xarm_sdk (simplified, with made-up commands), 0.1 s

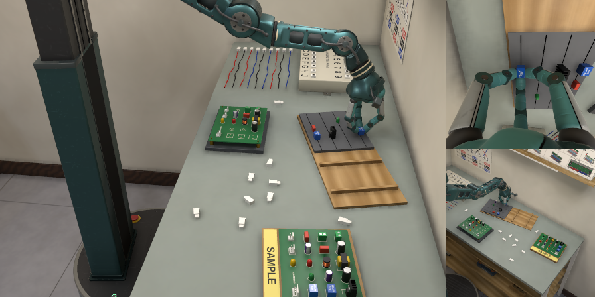R 684 -103 40, 0 0 -100, -90 43 0, 8, tips 0 -15 152, 14 8 152, -5 3 151. Base. Camera 357 -1232 715, -4 84 -55, 100 2 -4
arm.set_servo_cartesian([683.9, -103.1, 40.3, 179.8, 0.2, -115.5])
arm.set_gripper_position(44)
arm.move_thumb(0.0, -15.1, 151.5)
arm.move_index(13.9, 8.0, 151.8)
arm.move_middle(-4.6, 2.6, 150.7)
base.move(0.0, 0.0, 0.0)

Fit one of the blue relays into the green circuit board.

arm.set_servo_cartesian([679.4, -103.4, 70.5, 179.8, 0.2, -115.8])
arm.set_gripper_position(0)
arm.move_thumb(0.0, -5.9, 146.7)
arm.move_index(1.5, 1.1, 144.9)
arm.move_middle(4.9, -3.1, 144.2)
